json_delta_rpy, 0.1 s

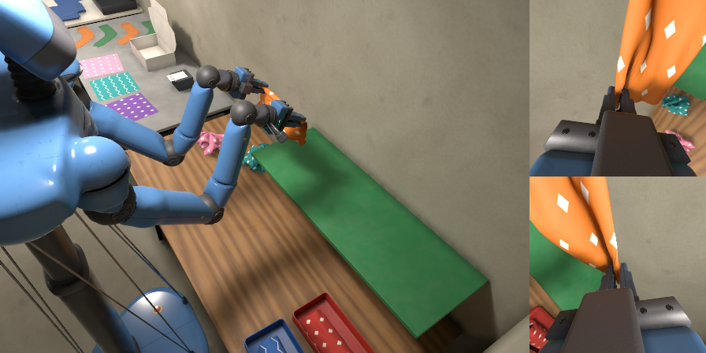R 683 -108 630, 90 1 -44, 44 0 90, 12. L 680 113 630, 90 0 -44, -44 0 -90, 12. Base. Camera 83 -854 1348, 38 59 -72, 85 -52 2

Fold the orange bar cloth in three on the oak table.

{"right": {"rotation": {"roll": 0.0, "pitch": -0.2, "yaw": 0.0}, "grip": 0.10}, "left": {"grip": 0.11}}
